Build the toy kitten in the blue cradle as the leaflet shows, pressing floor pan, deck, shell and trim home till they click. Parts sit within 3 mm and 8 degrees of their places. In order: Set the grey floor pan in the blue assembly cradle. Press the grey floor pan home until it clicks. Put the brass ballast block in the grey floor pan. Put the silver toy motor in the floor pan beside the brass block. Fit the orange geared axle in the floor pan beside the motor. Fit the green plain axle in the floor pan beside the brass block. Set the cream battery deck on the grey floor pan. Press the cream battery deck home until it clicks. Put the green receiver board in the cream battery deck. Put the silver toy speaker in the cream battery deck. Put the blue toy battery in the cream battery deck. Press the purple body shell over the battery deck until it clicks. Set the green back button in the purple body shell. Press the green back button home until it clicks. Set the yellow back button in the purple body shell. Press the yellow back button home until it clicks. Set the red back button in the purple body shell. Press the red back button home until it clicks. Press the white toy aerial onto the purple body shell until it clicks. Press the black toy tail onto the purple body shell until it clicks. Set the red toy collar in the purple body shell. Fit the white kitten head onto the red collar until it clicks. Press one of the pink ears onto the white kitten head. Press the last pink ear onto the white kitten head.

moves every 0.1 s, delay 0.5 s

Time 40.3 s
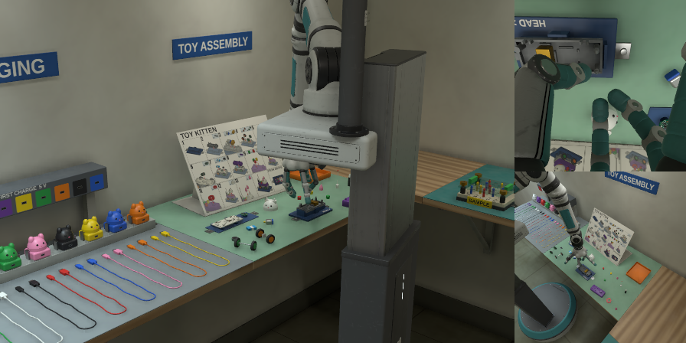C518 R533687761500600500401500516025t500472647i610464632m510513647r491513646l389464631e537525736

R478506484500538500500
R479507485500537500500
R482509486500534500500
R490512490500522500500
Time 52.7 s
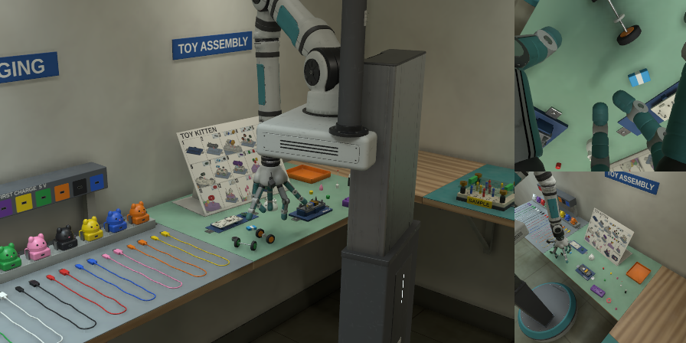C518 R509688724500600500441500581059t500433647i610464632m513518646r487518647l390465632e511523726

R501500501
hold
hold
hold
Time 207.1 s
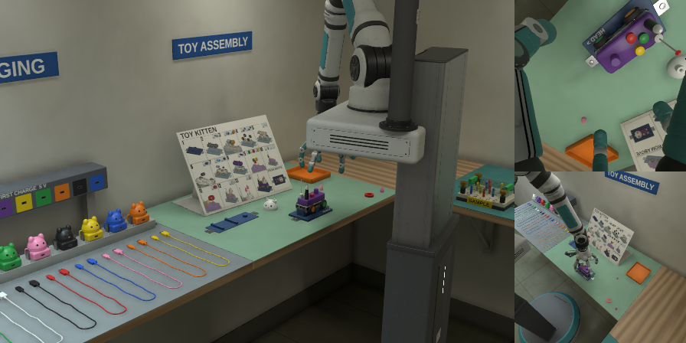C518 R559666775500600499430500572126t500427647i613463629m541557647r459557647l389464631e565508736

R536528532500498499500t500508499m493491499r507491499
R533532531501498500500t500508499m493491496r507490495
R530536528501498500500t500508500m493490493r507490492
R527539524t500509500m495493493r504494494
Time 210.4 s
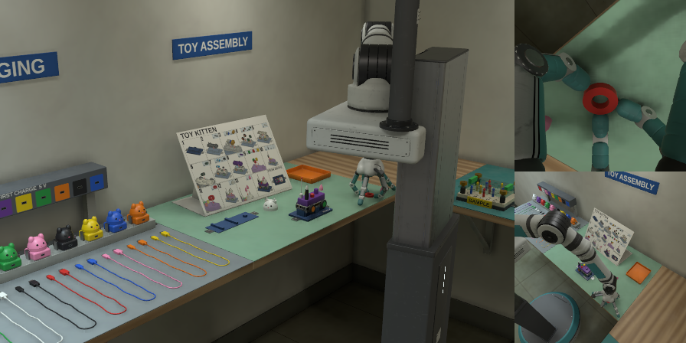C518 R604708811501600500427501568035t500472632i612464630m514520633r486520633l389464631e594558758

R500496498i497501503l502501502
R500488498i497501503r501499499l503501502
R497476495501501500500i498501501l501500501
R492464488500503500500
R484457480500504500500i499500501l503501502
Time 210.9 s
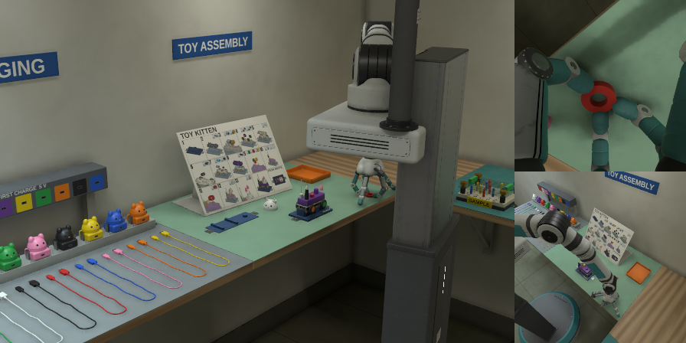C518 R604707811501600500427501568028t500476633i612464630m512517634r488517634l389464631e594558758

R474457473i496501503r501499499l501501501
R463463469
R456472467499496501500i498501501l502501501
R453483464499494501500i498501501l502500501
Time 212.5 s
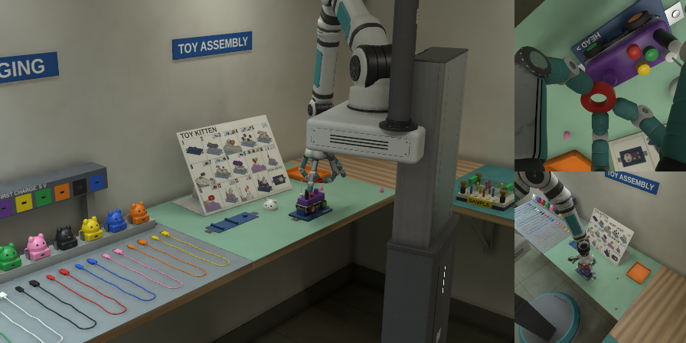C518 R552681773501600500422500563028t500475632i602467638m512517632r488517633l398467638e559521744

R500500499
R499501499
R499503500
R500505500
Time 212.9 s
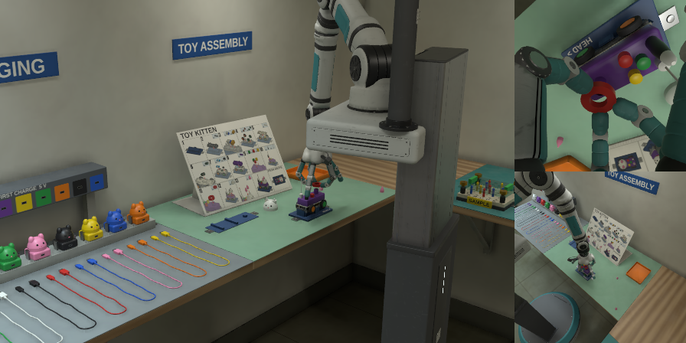C518 R551684772500600500422500563028t500475632i602467638m512517632r488517633l398467638e558523745

R501508499
R501509499
R501509499
R501509499
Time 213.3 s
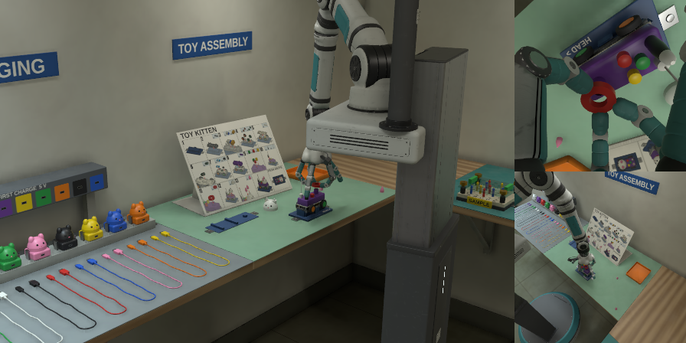C518 R550685773500600500422500563028t500475632i602467638m512517632r488517633l398467638e558524746

R500506499
R500502499
hold
hold
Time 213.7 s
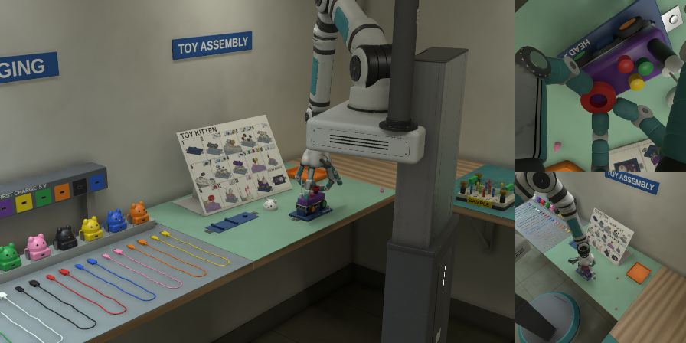C518 R550688773500600500422500563028t500475632i602467638m512517632r488517632l398467638e558527747

hold
hold
R501499499
hold
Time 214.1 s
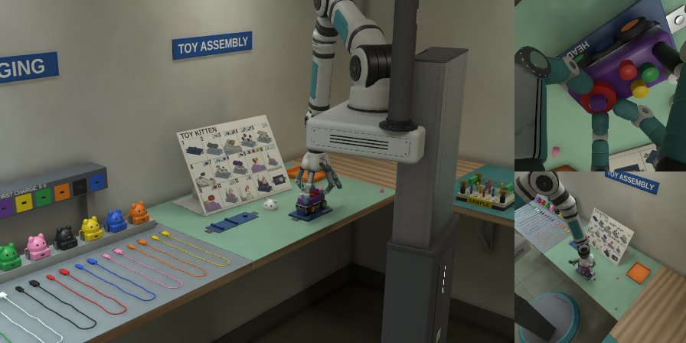C518 R550691773500600500422500563028t500475632i602467638m512517632r488517632l398467638e557529748

hold
R501499499t500501500m500499500
hold
Rt500499500m500501500r500501500
Rm500501500r499501500
Rt500499500r499501500
Rt500499500m501501500r499501500
Rt500497500m502502500r498502500
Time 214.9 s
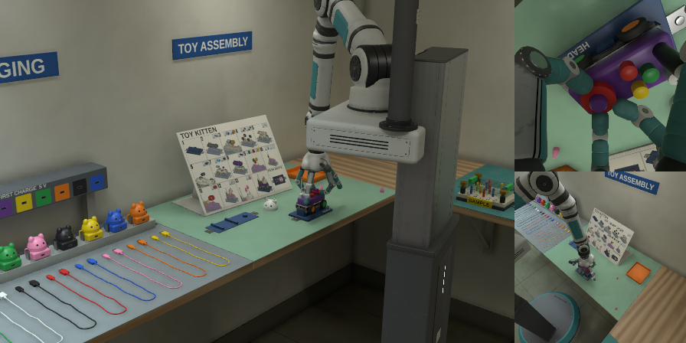C518 R550691773500600500422500563028t500475632i602467638m512517632r488517632l398467638e557529748

Ri501500500m502503500r498502500l499500500
Rt500499500i506498496m502503500r498503500l494498496
Rt500501500i508497494l492497494
R501498499i507498494r499502500l493497493
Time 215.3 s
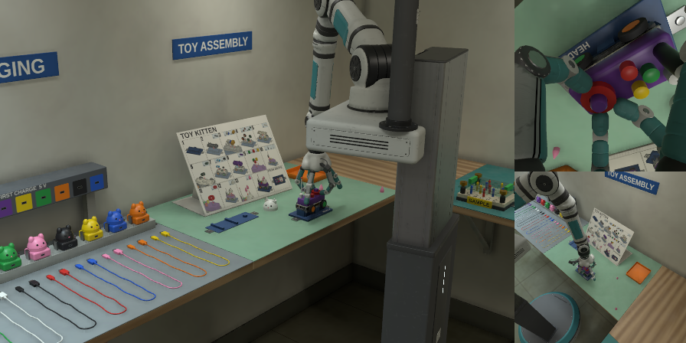C518 R550691773500600500422500563031t500474632i602467638m513518633r487518633l398467638e557529748

R501493499i505498495m501501500l495498495
R501488499l496499496
R500485499i503499498l498499498
R500485499
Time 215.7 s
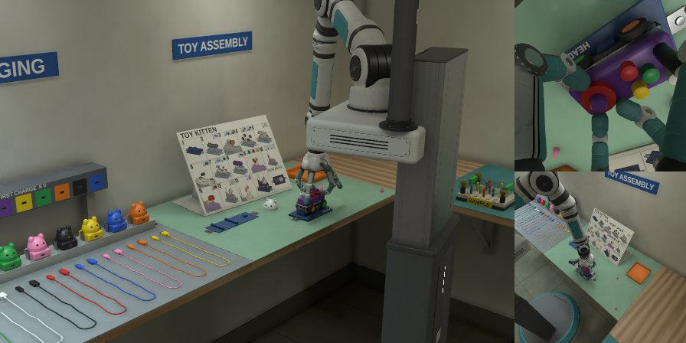C518 R550691773500600500422500563036t500471632i604466637m515520633r485520633l396467637e557529749

R500490499
R501496499
Rl496499496
hold
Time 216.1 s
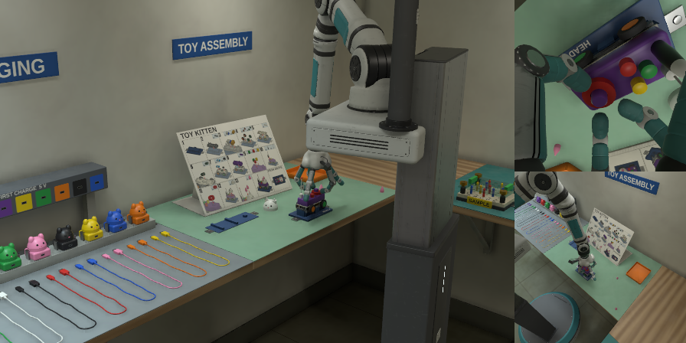C518 R551688773500600500422500563038t500473632i611464630m516522633r484522633l392465633e558527747

hold
Rt500493506m504506506r496506506
Rt500475514m516522515r484522515
Rt500454516m526537516r473537516
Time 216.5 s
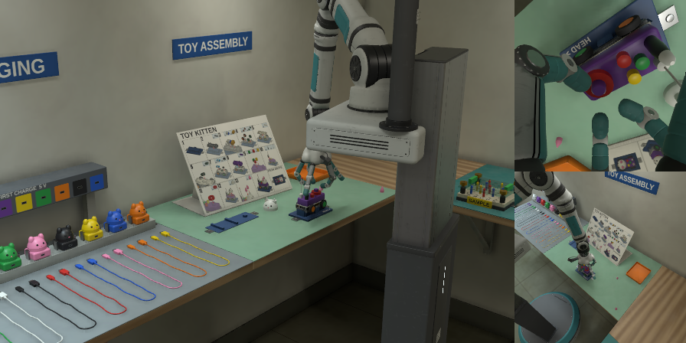C518 R550684772500600500422500563038t500473632i613463629m516522633r484522633l392464634e558524746

Rt500452508m531543507r469543507
Rt500461500m521529500r479529500
Rm513517497r487517497
Rt500491498m505507498r495507498
Rt500498499
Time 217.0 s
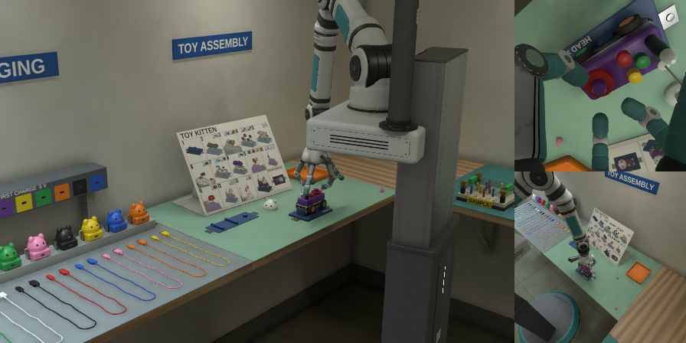C518 R551684773500600500422500563055t500464639i613463629m521529640r479529640l392465634e558524746

R500498499t500505500m500499500r501499500l495499496
R499493499t500510500m497496500r503496500
R495488500500499500500t500512500m495493500r505494500
R481485500500496500500t500510499m494492499r506492499l497499497
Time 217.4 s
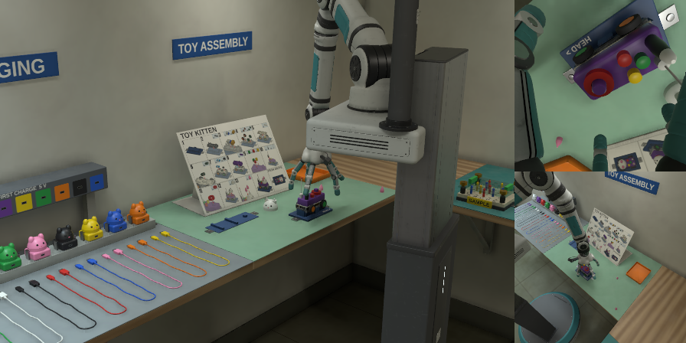C518 R551684773500600500422500563157t500412647i613463629m550570648r450570648l392465634e558524746

R467485501500492500500t500507499m494492499r506492499
R455488502500487500500t500505500m494492500r506492500
R449493503500484500500t500504500m494492500r506492500
R449504510500487500500t500505500m494491500r506491500
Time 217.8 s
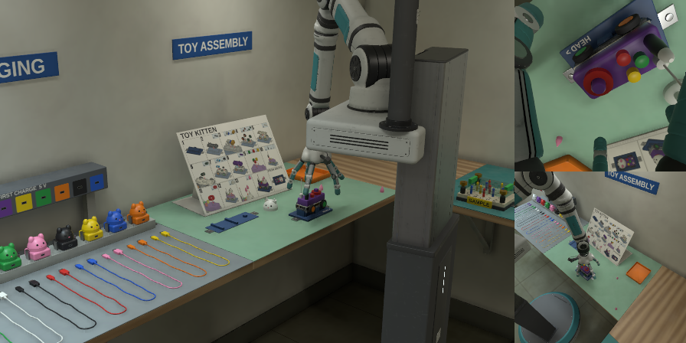C518 R550683773500600500422500563157t500415647i613463629m552571647r449571647l390464632e558523745

R453515515500491500500t500506500m493491500r507491500
R460522510500494501500t500507500m493491500r507491500
R469524501500496501500t500507500m493491500r507491500
R483521497t500508500m493491500r507490500
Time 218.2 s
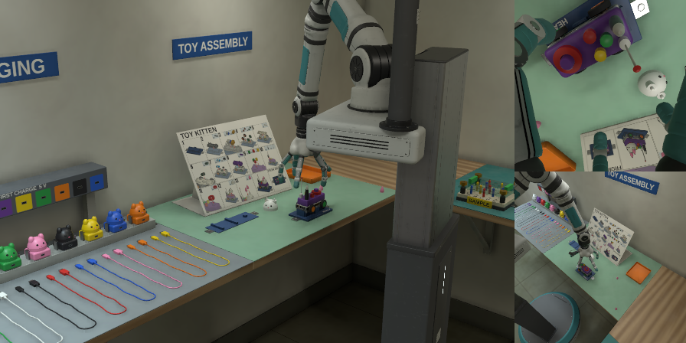C518 R537678774500600500415500553133t500427646i613463629m544560647r456561647l389464631e551520740

R494515497t500508500m497496500r503496500
R500508499t500508500m497496500r503496500
R501502500t500508500m498497500r501497500
Rt500505500
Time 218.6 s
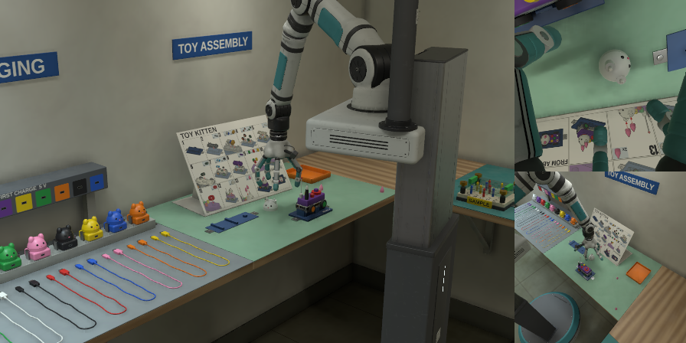C518 R517683779501600500408501539111t500433647i613463629m536550647r464550647l389464631e539529740

Rt500505500
R501500499t500505499i499500501m497495499r504495499l499499499
R501506499t500502500i501500500m498497500r502498500l498499498
R501513499500501500500t500504500m497496500r503496500
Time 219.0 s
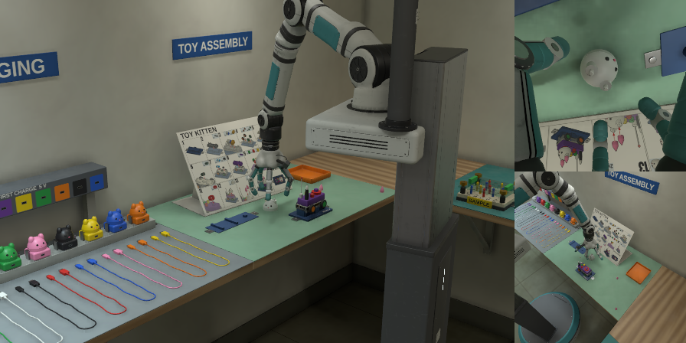C518 R512690778500600500407500538092t500443647i613463629m531543647r470543647l389464631e535535741

R501519500t500504500m497496500r503496500
R501523500501501500500t500504500m497496500
R501521500t500504500m497496500r503496500
R501516499500501501500t500504500i500500499m497496500r503496500
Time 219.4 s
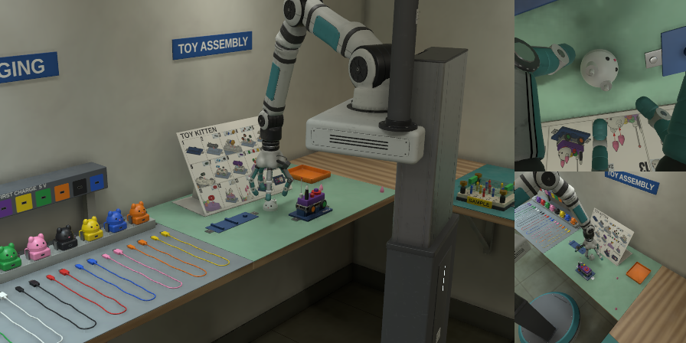C518 R512691778500600500407500538083t500450646i613463629m529540647r471539647l389464631e535535742

R501508499t500504500m497496500r503496500
Rt500504500m497496500r503496500
Rt500504500m497496500r503496500
Rt500504500m497496500r503496500
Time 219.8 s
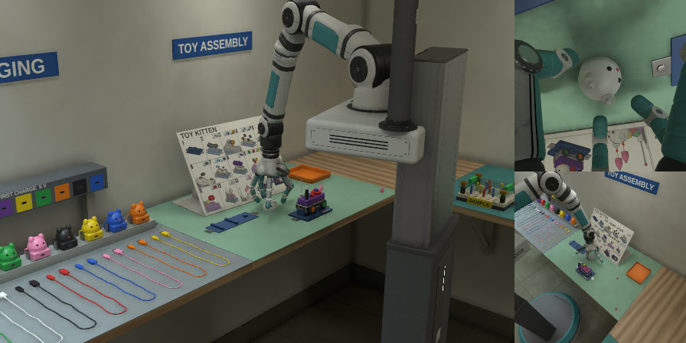C518 R512699778500600500408500539072t500455646i612464630m525535647r475535646l388463630e534542744

Rt500504500m497496500r503496500
Rt500504500m497496500r503496500
Rt500504500m497496500r503496500
Rt500504500m497496500r503496500
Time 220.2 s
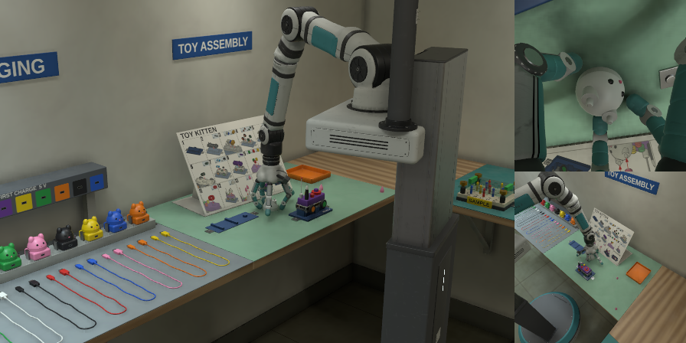C518 R512703778500600500408500540061t500459646i609465633m522530647r478530646l388463630e533546745

Rt500500501m499499500r501499500
Rt500510496i503499497m494492496r505493496l501500501
Rt500520491i500499500m489485492r511486492l504501503
Rt500526486i497501503m486481488r514481488l507502506
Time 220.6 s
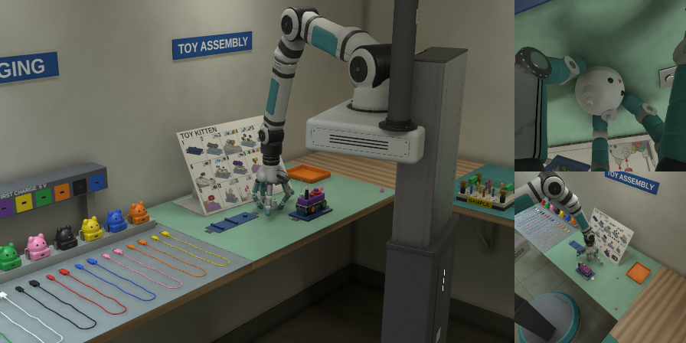C518 R512703778500600500408500540051t500464646i609465633m519526647r481526647l388463630e533546745

Ri495502504l506502505
Rt500525487i494502504m486481488r514481488l506502505
Rt500524488i495502504l506502505
Ri494502504l506502504
Ri494502504l505502503
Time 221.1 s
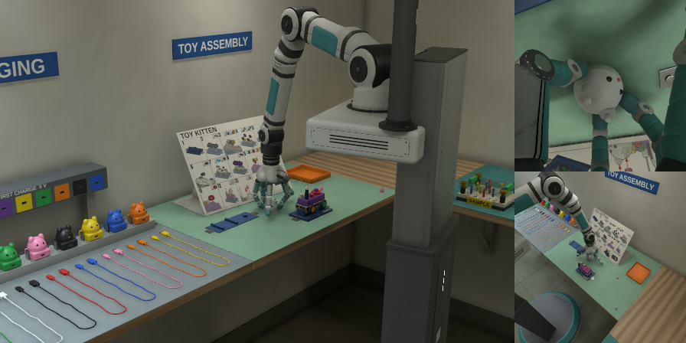C518 R512703778500600500408500540044t500468646i608465634m517523646r483523646l391464632e533546745

R501493499i497501502
R501485499500501500500i497501502l505502503
R504473500500510500500i497501501l506502503
R507462500500521500500
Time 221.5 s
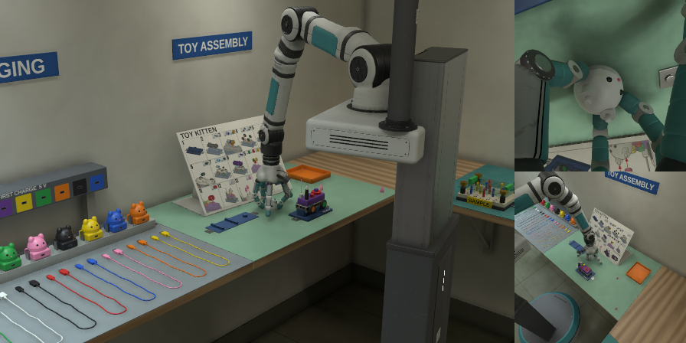C518 R512703778500600500408500540043t500469645i602467638m516523646r483523646l397466638e533546745

R510457499500531500500i498500501l504501502
R512459497500537499500i496501502l504501502
R514465496500539499500
R515472496499539500500
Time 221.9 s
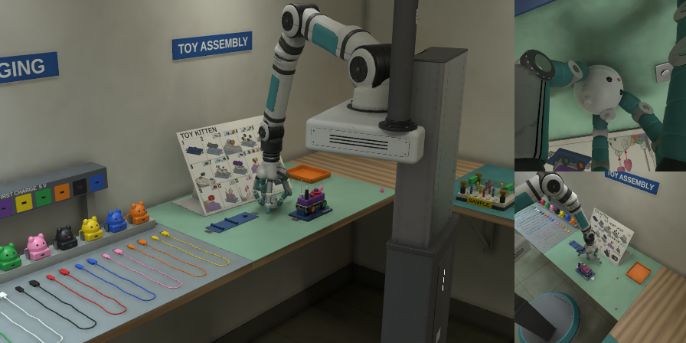C518 R512699778500600500409500542043t500469645i597469642m516523646r483523646l403469641e534544744

R516480495499539500500
R516485494500539500500i498501501
R516489495500539500500
R516492496500540500500
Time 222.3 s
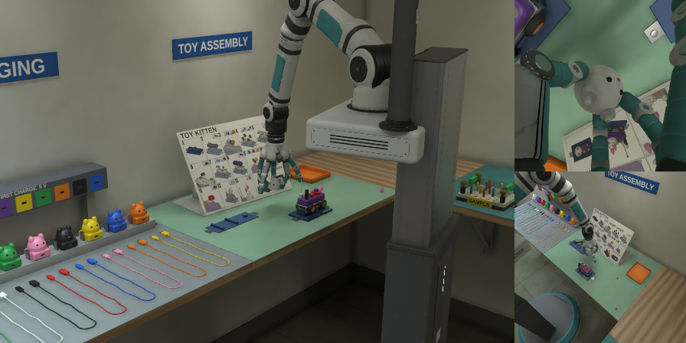C518 R517682778500600501439500579043t500469645i593470644m516523646r483523646l409470644e538528740

R517494498500540500500
R517495499500539500500
R517496500500539500500
R516498500500539500500
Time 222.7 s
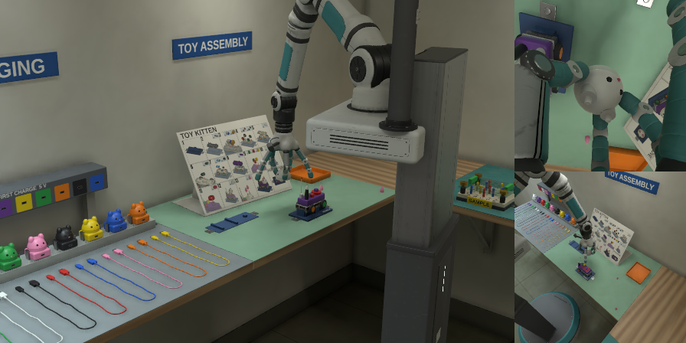C518 R523674775500600500493500600043t500469645i590471645m516523646r483523646l410471645e543519737

R516499500500539500500
R516499500500539499500
R516500500500540499500
R516501499500540500500
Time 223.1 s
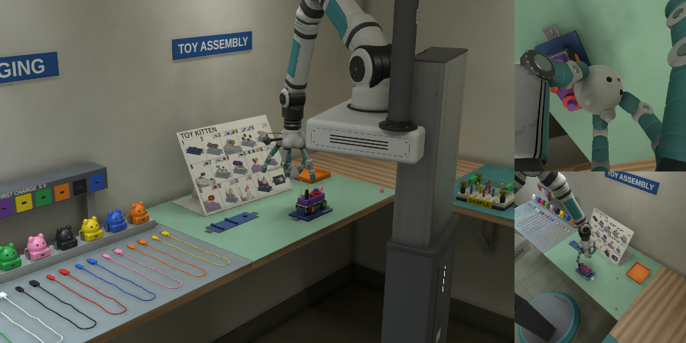C518 R530671775500600500551500586043t500469645i589471645m516523646r483523646l410471645e548516737

R516502499500539500500
R516503499500539500500
R516503498500539500500
R516502497501540500500
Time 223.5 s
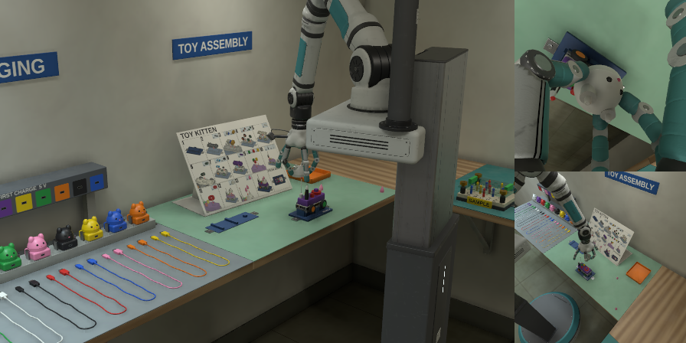C518 R537671775500600500590500543043t500469645i589471645m516523646r483523646l410471645e552515737

R516502495501539500500
R516503493500537500500
R511507495500526500500
R506512497500512500500
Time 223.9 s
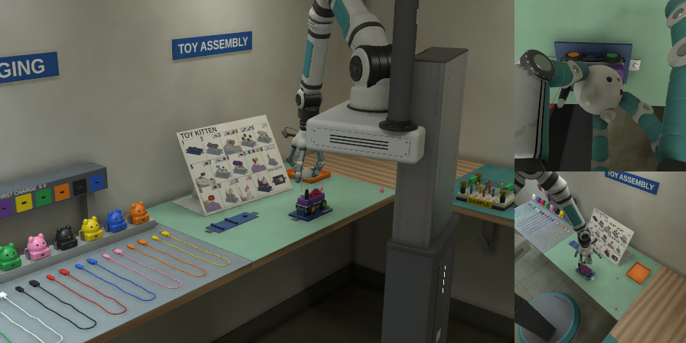C518 R544673775500600500599500485043t500469645i589471645m516523646r483523646l410471645e555515739

R502510498
R500504499500501499500
hold
hold
